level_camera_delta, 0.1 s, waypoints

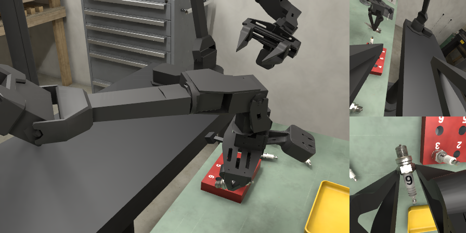R 112 430 513, -1 99 17, 25 -16 96, 22. L 181 284 795, -63 25 -74, -78 -24 58, 66. Camera 514, 0 49 87, 100 0 0

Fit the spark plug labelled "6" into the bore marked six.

R497484515496494476495 L500500500500500500500
